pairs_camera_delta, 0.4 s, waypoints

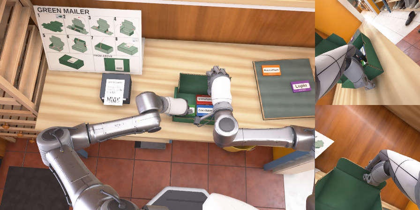R 193 -106 1111, -7 -42 90, 6 -91 -42, 0, tips 18 43 132, 24 57 136, 7 58 134, -11 57 132. L 91 27 1286, 10 9 99, -99 1 10, 49, tips 11 -6 134, 16 -96 136, 7 -47 80, -11 -44 71. Base. Camera 1246, -1 -33 -94

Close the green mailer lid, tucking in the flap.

R: position x=-2 y=+31 z=+21 rotation rx=+16.0 ry=+1.3 rz=-0.6 grip=+1 thumb thumb_x=+1 thumb_y=+13 thumb_z=-4 index index_x=-2 index_y=-13 index_z=-5 middle middle_x=+0 middle_y=-3 middle_z=-1 ring ring_x=+0 ring_y=-4 ring_z=-2 | L: position x=-2 y=+2 z=+6 rotation rx=-0.3 ry=-1.2 rz=+0.4 grip=-3 thumb thumb_x=+0 thumb_y=+1 thumb_z=+0 index index_x=+1 index_y=+7 index_z=+0 middle middle_x=+0 middle_y=+0 middle_z=+0 ring ring_x=+0 ring_y=+0 ring_z=+0 | base forward=+0 left=+0 turn_left=+0.0
